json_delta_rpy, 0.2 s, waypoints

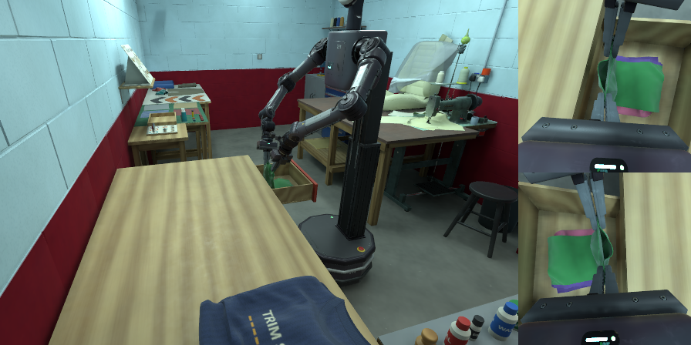R 482 -39 826, 17 45 -88, 97 7 23, 3. L 470 55 827, 29 -37 -88, -96 -17 -24, 3. Base. Camera 924 1395 1463, -24 -87 -42, -96 27 0

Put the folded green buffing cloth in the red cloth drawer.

{"right": {"position": {"x": -11.5, "y": -0.5, "z": -7.7}, "rotation": {"roll": -0.3, "pitch": -1.0, "yaw": -0.5}, "grip": 0.00}, "left": {"position": {"x": -12.6, "y": -1.1, "z": -7.7}, "rotation": {"roll": 0.8, "pitch": -1.3, "yaw": 0.5}, "grip": 0.00}}
